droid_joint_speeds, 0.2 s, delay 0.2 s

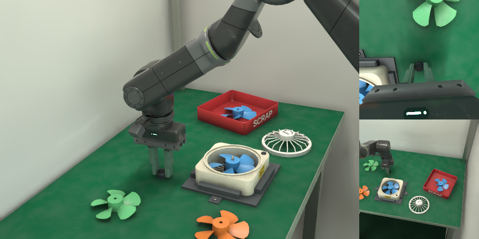R joints -5 59 65 0 56 -90, 680 -15 18, 0 0 -100, 100 8 0, 23. Torso joints 438. Camera 189 752 584, 45 -78 -43, -88 -47 -5

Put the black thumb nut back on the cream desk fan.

[0.01, -0.17, 0.00, 0.00, 0.16, -0.40, 1.00, 0.000]
